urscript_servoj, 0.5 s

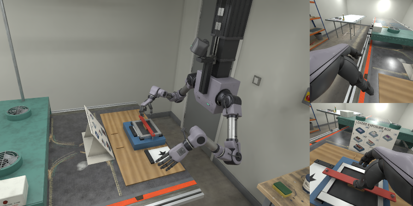R joints -7 40 138 44 -74 41, 425 -266 218, 1 43 -90, 100 0 1, 52, tips 15 13 124, 24 80 126, 5 80 126, -11 40 66, -27 37 59. L joints 16 38 120 38 -78 64, 559 351 308, 30 -54 -79, -87 -50 1, 96, tips 15 12 123, 26 -105 124, 5 -106 125, -16 -106 122, -40 -102 103. Torso joints 549. Base. Camera 1022 1154 1095, -38 -81 -44, -92 39 7
servoj([-0.1296, 0.6915, 2.4017, 0.7640, -1.2926, 0.7134]) # right
rq_move(116) # right
set_thumb([0.015, 0.013, 0.124]) # right
set_index([0.024, 0.080, 0.126]) # right
set_middle([0.005, 0.080, 0.126]) # right
set_ring([-0.011, 0.040, 0.066]) # right
set_little([-0.027, 0.037, 0.059]) # right
servoj([0.2740, 0.6656, 2.1023, 0.6681, -1.3681, 1.1107]) # left
rq_move(0) # left
set_thumb([0.015, 0.012, 0.123]) # left
set_index([0.026, -0.105, 0.124]) # left
set_middle([0.005, -0.106, 0.125]) # left
set_ring([-0.016, -0.106, 0.122]) # left
set_little([-0.040, -0.102, 0.103]) # left
set_torso([0.549])
set_base([0.000, 0.000, 0.0000])

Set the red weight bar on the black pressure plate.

servoj([-0.2469, 0.9301, 2.3547, 0.9538, -0.9357, 0.8300]) # right
set_ring([-0.011, 0.040, 0.065]) # right
servoj([0.2743, 0.6649, 2.1027, 0.6664, -1.3692, 1.1106]) # left
set_base([0.000, 0.000, 0.0001])
